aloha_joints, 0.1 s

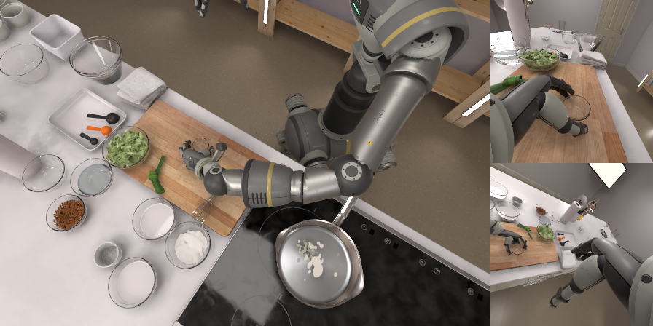R joints 130 17 -81 98 -98 97 -100, 539 41 370, 0 0 -100, 100 0 0, 81, tips 13 -10 103, 18 89 104, 3 90 105, -11 90 102, -24 88 86. L joints 78 49 -80 69 136 -46 -15, 664 194 36, -26 -69 -67, -93 36 0, 60, tips 12 -3 104, 20 -75 106, 6 -75 105, -9 -34 55, -18 -33 49. Torso joints 240. Camera 601 595 788, -8 -39 -92, -98 20 0
[1.367, 0.864, -1.403, 1.201, 2.375, -0.805, -0.259, 0.74, 0.012, -0.003, 0.104, 0.020, -0.075, 0.106, 0.006, -0.075, 0.105, -0.009, -0.034, 0.055, -0.018, -0.033, 0.049, 2.265, 0.305, -1.419, 1.719, -1.703, 1.695, -1.747, 1.00, 0.013, -0.010, 0.103, 0.018, 0.089, 0.104, 0.003, 0.090, 0.105, -0.011, 0.090, 0.102, -0.024, 0.088, 0.086, 0.240]

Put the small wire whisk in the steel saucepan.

[1.395, 0.879, -1.395, 1.202, 2.367, -0.839, -0.241, 0.74, 0.012, -0.004, 0.104, 0.020, -0.075, 0.106, 0.005, -0.075, 0.105, -0.009, -0.034, 0.055, -0.018, -0.033, 0.049, 2.265, 0.304, -1.419, 1.719, -1.703, 1.695, -1.746, 1.00, 0.013, -0.010, 0.103, 0.018, 0.089, 0.104, 0.003, 0.090, 0.105, -0.011, 0.090, 0.102, -0.024, 0.088, 0.086, 0.240]
